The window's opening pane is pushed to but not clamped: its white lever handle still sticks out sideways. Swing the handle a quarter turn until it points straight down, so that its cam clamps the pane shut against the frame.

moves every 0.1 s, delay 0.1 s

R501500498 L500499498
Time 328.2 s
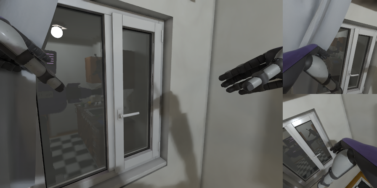C509 R581510369416550520522498598168t526482716i537682718m507683719r478684713l451681680e700575285 L428502362540561569561538431168t526518716i537318718m507317719r478316713l451319680e333542247

L501499498
hold
hold
hold
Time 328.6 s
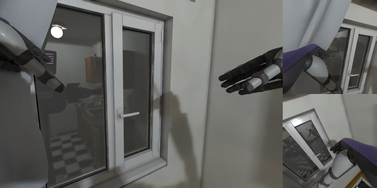C509 R581510369416550520522498597168t526482716i537682718m507683719r478684713l451681680e700575285 L428502362540561568561538430168t526518716i537318718m507317719r478316713l451319680e333542247

hold
hold
hold
hold
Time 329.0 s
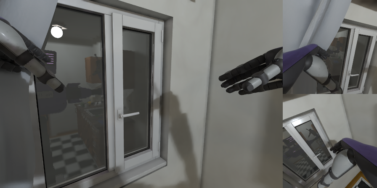C509 R581510369416550520522498597168t526482716i537682718m507683719r478684713l451681680e700575285 L428502362540561568561538430168t526518716i537318718m507317719r478316713l451319680e333542247

hold
hold
hold
R501499498
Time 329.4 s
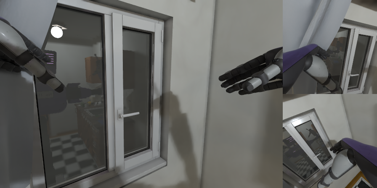C509 R581510369416550520522498597168t526482716i537682718m507683719r478684713l451681680e700575285 L428502362540561568561538430168t526518716i537318718m507317719r478316713l451319680e333542247

hold
hold
hold
hold
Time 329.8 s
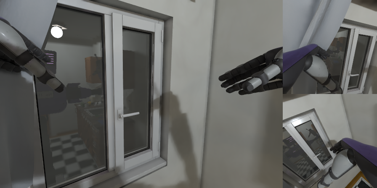C509 R581510369416550520522498597168t526482716i537682718m507683719r478684713l451681680e700575285 L428502362540561568561538430168t526518716i537318718m507317719r478316713l451319680e333542247

hold
hold
hold
hold
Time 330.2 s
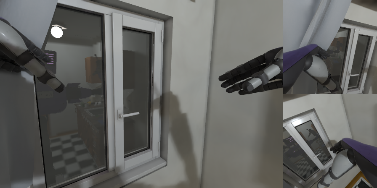C509 R581510369416550520522498597168t526482716i537682718m507683719r478684713l451681680e700575285 L428502362540561568561538430168t526518716i537318718m507317719r478316713l451319680e333542247

hold
hold
hold
hold
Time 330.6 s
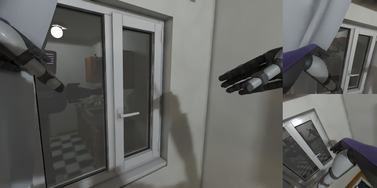C509 R581510369416550520522498597168t526482716i537682718m507683719r478684713l451681680e700575285 L428502362540561568561538430168t526518716i537318718m507317719r478316713l451319680e333542247

hold
hold
hold
hold
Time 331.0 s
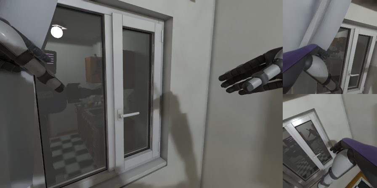C509 R581510369416550520522498597168t526482716i537682718m507683719r478684713l451681680e700575285 L428502362540561568561538430168t526518716i537318718m507317719r478316713l451319680e333542247

hold
hold
hold
hold
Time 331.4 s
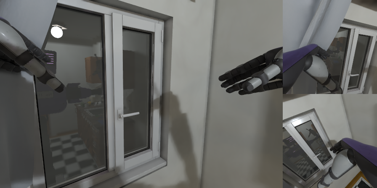C509 R581510369416550520522498597168t526482716i537682718m507683719r478684713l451681680e700575285 L428502362540561568561538430168t526518716i537318718m507317719r478316713l451319680e333542247

hold
hold
hold
hold
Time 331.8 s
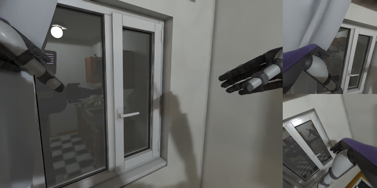C509 R581510369416550520522498597168t526482716i537682718m507683719r478684713l451681680e700575285 L428502362540561568561538430168t526518716i537318718m507317719r478316713l451319680e333542247

hold
hold
hold
hold
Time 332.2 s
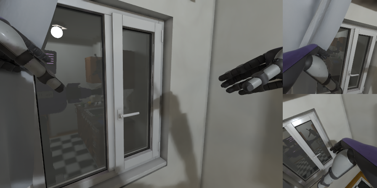C509 R581510369416550520522498597168t526482716i537682718m507683719r478684713l451681680e700575285 L428502362540561568561538430168t526518716i537318718m507317719r478316713l451319680e333542247

hold
hold
hold
hold
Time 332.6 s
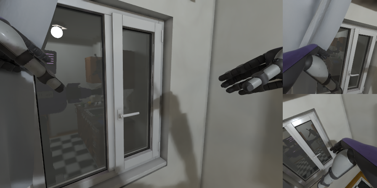C509 R581510369416550520522498597168t526482716i537682718m507683719r478684713l451681680e700575285 L428502362540561568561538430168t526518716i537318718m507317719r478316713l451319680e333542247

hold
R495502505503499498500t500505501i500495501m500495500r500495500l500497502 L507499492499501497500
R487506513505499496500 L514500485498503495500
R478512522507499494500t500505501i500493501m500495500r500495500 L520501478496504492500
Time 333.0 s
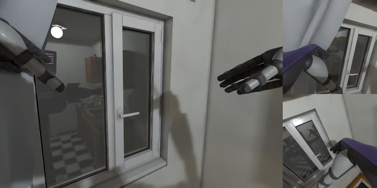C509 R577512373418553522521492598165t526486717i537677719m507679719r478679713l451678682e700574287 L432502358545560566561534428168t526518716i537318718m507317719r478316713l451319680e333543248

R472515527510498493500t500507500i500495500m500495500r500495500l500499501 L525503474494506490500
R467517531512498493500i500495500m500495500r500495500 L529502469494507489500e500515504
R466519532512499492500t500505500i500496500m500495500r500495500l500497501 L531503466493508489500e499515503
R465519533512499492500t500506500i500496500m500495500r500495500l500495502 L532503464492508489500
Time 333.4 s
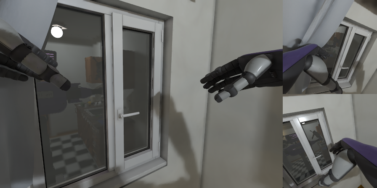C509 R565519386424559526514477596153t526493717i537671720m507674719r478674713l452674683e699571294 L443503346559557558559519422168t526518716i537318718m507317719r478316713l451319680e334545250

R464519533513499492500t500506500i500496500m500495500r500495500l500494503e491482540 L531502464491509489500
R464520533513499492500t500506500i500496500m500495500r500495500l499493503e489484544 L531502465491509489500
R465520533513500493500t500506500i500496500m500495500r500495500l499494503e486485547 L531502466491509490500
R465520533512500493500t500506500i500496500m500495500r500495500l500497501 L529502468491509491500
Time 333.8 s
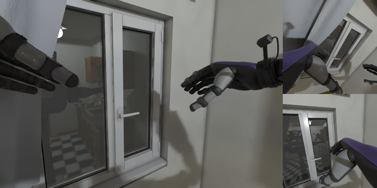C509 R550528402431564534506459591140t527500717i537666720m507667719r478668713l451663688e696566307 L457505330574551544552499415168t526519716i537318718m507317719r478316713l451319680e336547253

R465520532513499493500t500506500i500496500m500495500r500495500l500499501 L525501471492508492500
R465520533513499493500t500506500i500496500m500495500r500495500l500494502 L519500478494506494500
R465520533513499493500t500505500i500496500m500495500r500495500 L513500485496505497500
R465520533513499492500t500505500i500496500m500495500r500495500l500492501 L508499492498504499500
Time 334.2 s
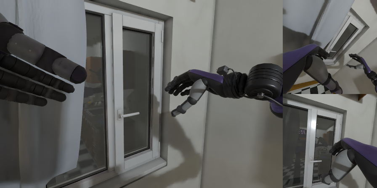C509 R533538419439566544495441581125t527508717i537660720m507660719r478660713l452656691e690562322 L465505320581547534545486412168t526519716i537318718m507317719r478316713l451319680e338549256

R465520533514498492500t500505500i500496500m500495500r500495500l500494500 L504499496
R465521534514498492500t500505500i500496500m500495500r500495500l500496500
R465521534514498492500t500505500i500496500m500495500r500495500l500495500
R466521534515498491500t500505500i500496500m500495500r500495500l500495500
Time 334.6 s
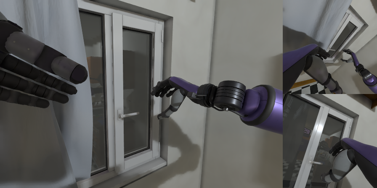C509 R518547436447565555482428567114t527514717i536655720m507654719r478654713l452648691e681561339 L466505320582547533544486411168t526519716i537318718m507317719r478316713l451319680e339549256

R468520533515498491500t500505500i500496500m500495500r500495500l500496500
R473518529514498491500t500505500i500496500m500495500r500495500l500495500
R478516524512498493500t500504500i500496500m500495500r500495500l500495500
R485512517509498495500t500504500i500496500m500495500r500495500l500495500
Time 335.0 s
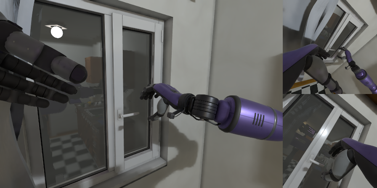C509 R508554449454561565469421552103t527520717i536650720m507648719r478648713l452642691e672564351 L466505320582547533544486411168t526519716i537318718m507317719r478316713l451319680e339549256

R490508511506499497500t500504500i500496500m500495500r500495500l500495500
R496503506504500499500t500504500i500496500m500495500r500495500l500495500
Rt500504500i500495500m500495500r500495500l500495500
Rt500504500i500495500m500495500r500495500l500495500
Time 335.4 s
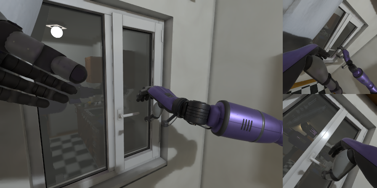C509 R506556451455559567467419549092t527524717i536644720m507642719r479642713l452636691e670566354 L466505320582547533543486411168t526519716i537318718m507317719r478316713l451319680e339549256

Rt500504500i500495500m500495500r500495500l500495500
R501499498t500504500i500495500m500495500r500495500l500495500
Rt500504500i500495500m500495500r500495500l500495500
Ri500495500m500495500r500495500l500495500 L502498497
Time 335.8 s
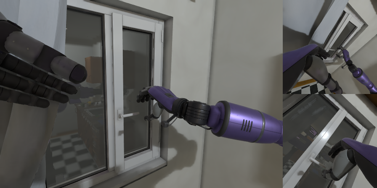C509 R506556451455559567467419549081t527529717i536638720m507635719r479635713l452629691e670566354 L466505320582547533543486411168t526519716i537318718m507317719r478316713l451319680e339549256

Rt500504500i501495500m500495500r500495500l500495500 L503497496
Rt500504500i501495500m500495500r500495500l500495500
Ri500495500m500495500r500495500l500495500
Rt500504500i500495500m500495500r500495500l500495500
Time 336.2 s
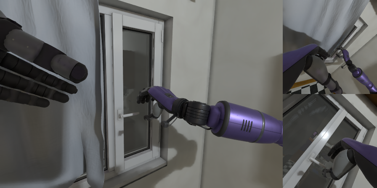C509 R506556451455559567467419549072t527533717i537633720m507630719r479630713l452624691e670566354 L466505319582547533544486411168t526519716i537318718m507317719r478316713l451319680e339549256

Rt499504500i500494500m500495500r499495500l500495500 L501499498
Rt499504500i500494500m500495500r499495500l500495500
Rt500504500i500494500m500495500r500495500l500495500
Rt500504500i500494500m500495500r500495500l500495500
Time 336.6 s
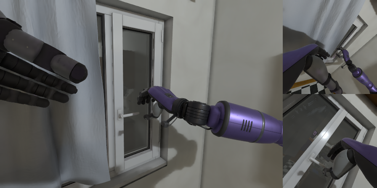C509 R506556451455559567467419549059t526538717i537624720m507622719r478623713l452617691e670566354 L466505319582547533543486411168t526519716i537318718m507317719r478316713l451319680e339549256

Rt500504500i500494500m500495500r500495500l500495500
Rt500504500i500494500m499495500r500495500l500495500
Rt500505500i500494500m499495500r500495500l500495500
Rt500505500i500494500m500495500r500495500l500495500
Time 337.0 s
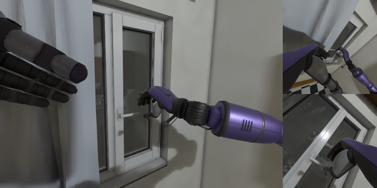C509 R506556451455559567467419549047t526543718i537617720m507616719r478616713l452610691e670566354 L466505319582547533543486411168t526519716i537318718m507317719r478316713l451319680e339549256

Rt500505500i500494500m500495500r500495500l500495500
Rt500505500i500494500m500495500r500495500l500495500
Rt500505500i500494500m500495500r500495500l500495500
Rt500505500i500494500m500495500r500495500l500495500
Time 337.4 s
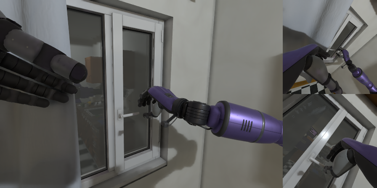C509 R506556451455559567467419549035t527549718i537609720m507610719r478610713l452604691e670566354 L466505319582547533543486411168t526519716i537318718m507317719r478316713l451319680e339549256

Rt500505500i500494500m500495500r500495500l500495500
Rt500505500i500494500m500495500r500495500l500495500
Rt500505500i500494500m500495500r500495500l500495500
Rt500505500i500494500m500495500r500495500l500496500
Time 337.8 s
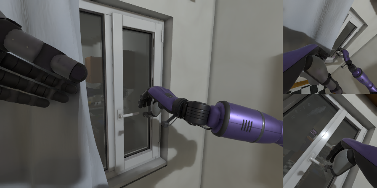C509 R506556451455559567467419549022t527555718i537602720m507603719r478604713l452598691e670566354 L466505319582547533543486411168t526519716i537318718m507317719r478316713l451319680e339549256

Rt499505500i500494500m500495500r500495500
Rt499505500i500493500m500495500r500495500
Rt500505500i500493500m500495500r500495500
Rt500506500i500494499m500495500r500495500
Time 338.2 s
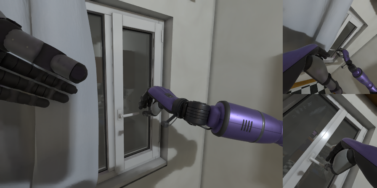C509 R506556451455559567467419549010t526560718i537595720m507598719r478598713l452596691e670566354 L466505319582547533543486411168t526519716i537318718m507317719r478316713l451319680e339549256

Rt500506500m500495500r500495500
Rt500506500m500495500r500495500
Rt500505500r500497500
Rt500505500
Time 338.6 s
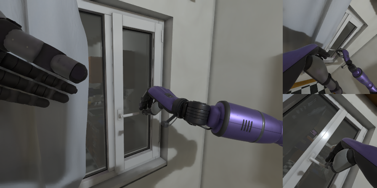C509 R506556451455559567467419549000t527568718i537591719m507592719r478592713l452596691e670566354 L466505319582547533543486411168t526519716i537318718m507317719r478316713l451319680e339549256

Rt500505500
Rt500506498i500497499m500498499
Rt501517494i499490497m500495498
Rt502517494
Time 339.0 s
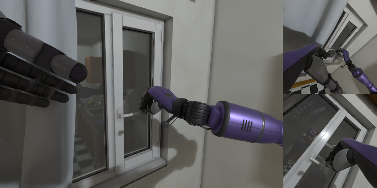C509 R506556451455559567467419549000t526573717i537591719m507589718r478592713l452596691e670566354 L466505319582547533543486411168t526519716i537318718m507317719r478316713l451319680e339549256

Rt501509497i499494498m500499499
Rt500501499i500498499m500502500
Rt500499500i500499500m500502501
hold
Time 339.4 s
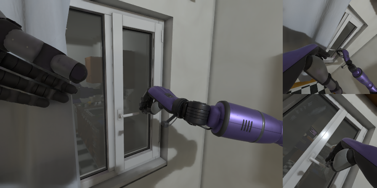C509 R506556451455559567467419549000t526571717i537591720m507590718r478592713l452596691e670566354 L466505319582547533543486411168t526519716i537318718m507317719r478316713l451319680e339549256

hold
Ri500499499
Ri500499499
Rt501502499
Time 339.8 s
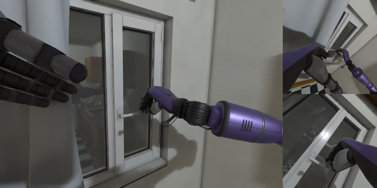C509 R506556451455559567467419549000t526570717i537591719m507590719r478592713l452596691e670566354 L466505319582547533543486411168t526519716i537318718m507317719r478316713l451319680e339549256

hold
Rt501503500i500498500
hold
hold
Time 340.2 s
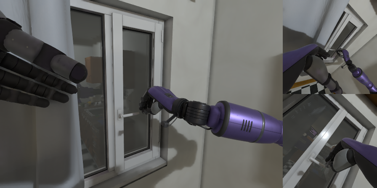C509 R506556451455559567467419549000t526571718i537591720m507590719r478592713l452596691e670566354 L466505319582547533543486411168t526519716i537318718m507317719r478316713l451319680e339549256

Ri499498499
Rt501502499
hold
hold
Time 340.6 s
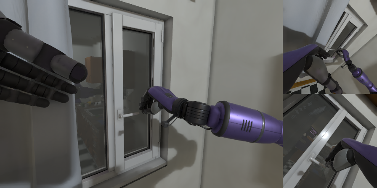C509 R506556451455559567467419549000t526571717i536592720m507590719r478592713l452596691e670566354 L466505319582547533543486411168t526519716i537318718m507317719r478316713l451319680e339549256

hold
hold
hold
R497503505
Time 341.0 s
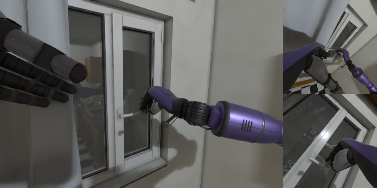C509 R506556451455559567467419549000t526571717i536591720m507590719r478592713l452596691e670566354 L466505319582547533543486411168t526519716i537318718m507317719r478316713l451319680e339549256

R494507511
R493508511
R496505509e481512518
R498502505e482516517
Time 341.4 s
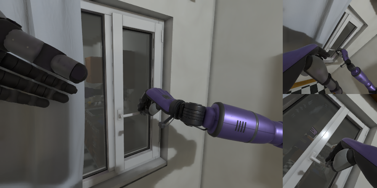C509 R503559456455559567467419549000t526571717i536591720m507590719r478592713l452596691e667567357 L466505319582547533543486411168t526519716i537318718m507317719r478316713l451319680e339548256

R498502504e482519517
R498502505e482519517
R498503506e480520517
R496504506e479523518
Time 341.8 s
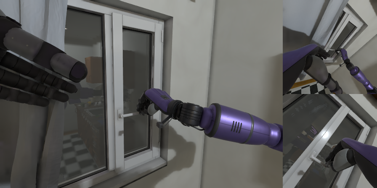C509 R501561459455559567467419549000t526571717i536591720m507590719r478592713l452596691e664572359 L466505319582547533544486411168t526519716i537318718m507317719r478316713l451319680e339548256

R493505512e474530521
R490508518e468537524
R489508519e468534523
R491505515e471527520
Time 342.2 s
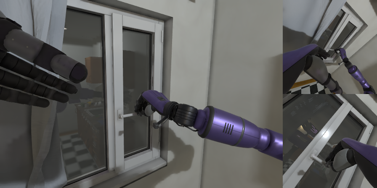C509 R497564466455560566466420549000t526571717i536591720m507590719r478592713l452596691e658581364 L466505319582547533544486411168t526519716i537318718m507317719r478316713l451319680e339548256

R494500508e476522516
R497499504t501505499i500495499m500497500r500496500l500496500
Rt501506499i500496499m500499500r501500500l500499500
Rt502508498m500500499r500501500
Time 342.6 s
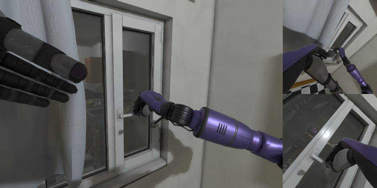C509 R495564468455559567467420549000t525569718i537590719m507588719r478590713l452593691e654584367 L466505319582547533544486411168t526519716i537318718m507317719r478316713l451319680e339548257

Rt502507498i500498499r500502500l500502500
Rt502508498
Rt502511497i500496498m500499500
Rt502512497i499495498
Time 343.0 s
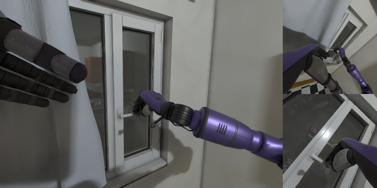C509 R495564468455559567467420549000t525570718i537590719m507589718r478592713l452595691e655584367 L466505319582547533543486411168t526519716i537318718m507317719r478316713l451319680e339549257

R498501504t502513496
R498503504500500502500i499495498e482519510
R500507504498500505500e481530508
R501513505496500507500t503510497m501497500r500496500l500496500e480541506
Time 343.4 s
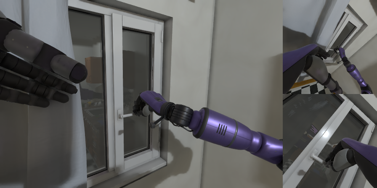C509 R496564468453559566469419550000t525571717i536590719m507590719r478592713l452595691e654587366 L466505319582547533543486411168t526519716i537318718m507317719r478316713l451319680e339549257

R501518505495500508500t502505499i500497500m501497500e476549505
R500523505494500508500t502504499i500496499e474554503
R498531505493501509500t502504499e469563501
R495537505491501510500e463570499
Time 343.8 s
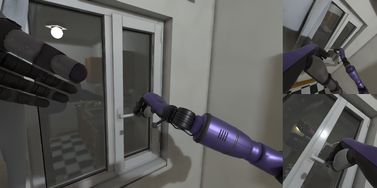C509 R496569468445556562480419555000t525573717i537592720m507596722r478588713l452592691e652603364 L466505319582547533543486411168t526519716i537318718m507317719r478316713l451319680e338549257

R493540503489501512500e458574496
R490540501487500513500e455572493
R487538500487500514500e452568492
R484536498487500514500e449563491
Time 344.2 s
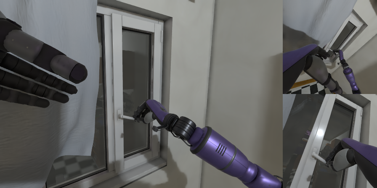C509 R495577467434552555495424565000t525573717i537593720m507595722r478588713l452592691e641629358 L466505319582547533543486411168t526519716i537318718m507317719r478316713l451319680e338549257

R481534496487500514500e446559489
R479532494487500513500t501502499e443555488
R476530492487500513500e440551487
R473528491487500513500e437548485
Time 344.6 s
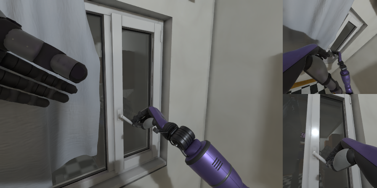C509 R491585464422542547513438578000t525574716i537594721m507594722r478588713l452592691e625651349 L466505319582547533543486411168t526519716i537318718m507317719r478316713l451319680e338549257

R472525490488499513500e435543483
R470523489488499513500e432539482
R468520487488498512500e429535482
R466517486489498512500m500494497e427530481
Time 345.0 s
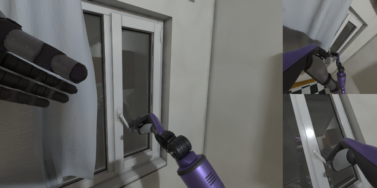C509 R486590460414530541526455586000t525574716i537595721m507593721r478588713l452591691e602669337 L466505319582548533543486411168t526519716i537318718m507317719r478316713l451319680e338548256

R466513487490498511500e431523483
R468509487491498509500e435515485
R470506489492497507500e446508490
R471504490494497505500e458503496
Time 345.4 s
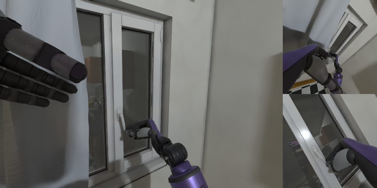C509 R481592458410521539532469590000t525574716i537594721m507591720r478588713l452591691e580679326 L466505319582547533543486411168t526519716i537318718m507317719r478316713l451319680e338549256

R474503492496497503500e471500502
hold
hold
R479500495
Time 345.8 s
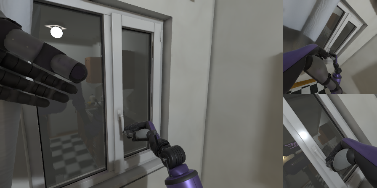C509 R480593457410518539533473590000t525574716i537594721m507591720r478588713l452591691e575680324 L466505319582547533543486411168t526519716i537318718m507317719r478316713l451319680e338549256

hold
hold
hold
R476501493498497502500e475498503
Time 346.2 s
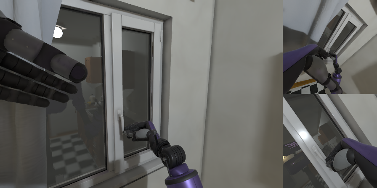C509 R480593457410518539533473590000t525574716i537594721m507591720r478588713l452591691e575680324 L466505319582547533543486411168t526519716i537318718m507317719r478316713l451319680e338549256

R473501491495497506500e459501495
R470501489494497507500e455501492
R472500490495497506500e461498495
R473499491e473496501
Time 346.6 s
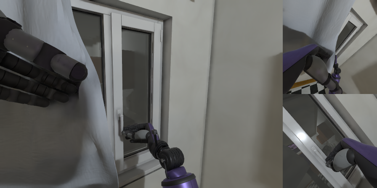C509 R478593455408511538536484592000t526574716i537595721m507593721r478588713l452591691e563682317 L466505319582547533543486411168t526519716i537318718m507317719r478316713l451319680e338549256

R474498492499496500500
hold
Rt501502500
hold
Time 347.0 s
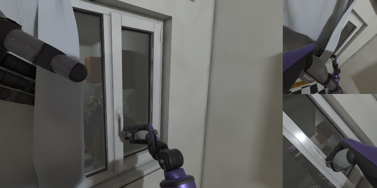C509 R478593455408511538537485592000t526575716i537596721m507594721r478588713l452591691e560682316 L466505319582547533543486411168t526519716i537318718m507317719r478316713l451319680e337549256

hold
hold
R490498498500497499500t501496501i500496499m500499499r499506501l499505501e519494519
R504498502t500474503i500513501m500522502r498525503l496522504e536494522
